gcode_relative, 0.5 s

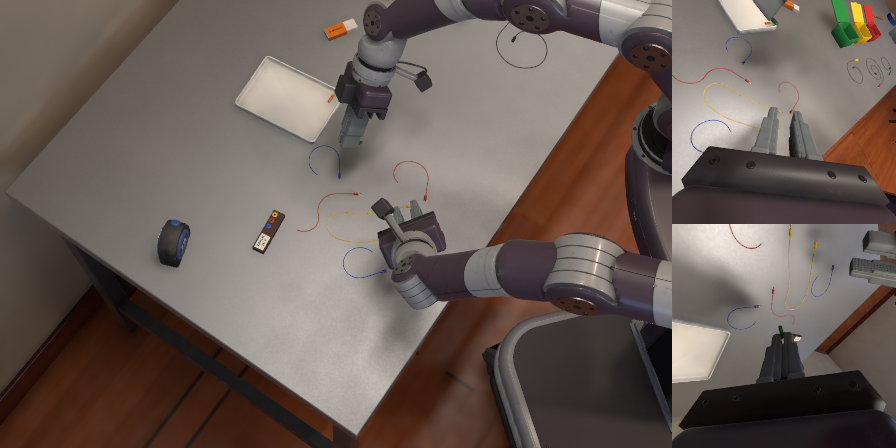R 517 -381 135, 37 38 -85, -7 92 38, 4. L 454 -239 106, -18 -74 -65, -95 -3 30, 20. Camera 726 368 1590, -9 -38 -92, -97 24 0

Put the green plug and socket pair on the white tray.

T1 G91 G1 X25.0 Y-80.6 Z-41.6 A-14.1 B14.3 C-29.0 S0.0
T2 G91 G1 X20.9 Y21.6 Z-15.0 A22.0 B-23.3 C-38.1 S22.8
